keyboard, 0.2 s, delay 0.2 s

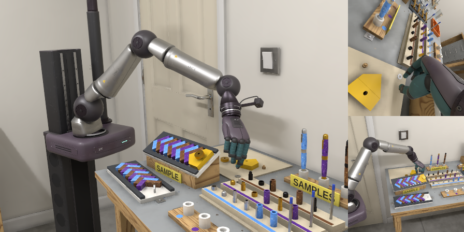R 172 389 1061, -16 99 5, 23 8 -97, 9, tips 15 30 124, 15 63 125, 6 44 74, -10 41 66, -21 39 59. Base. Camera 1295, -1 22 98, 100 4 0

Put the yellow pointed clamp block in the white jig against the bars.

> d3 r11 w6 q6 l1 z30 thumb 0 -21 0 index 0 21 0
